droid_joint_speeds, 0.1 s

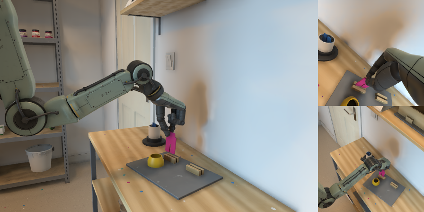R joints 15 4 112 9 -76 -13, 597 -90 939, 7 0 -100, 100 -3 7, 0, tips 20 45 148, 24 62 150, 8 53 80, -13 49 72. Torso joints 730. Camera 68 -763 1201, 57 80 -19, 82 -58 1

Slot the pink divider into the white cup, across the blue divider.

[0.08, 0.09, 0.07, 0.25, -0.22, -0.32, 1.00, 0.000, 0.000, 0.000, 0.000, 0.000, 0.000, 0.000, 0.005, -0.015, 0.000, 0.004, -0.015, 0.001]
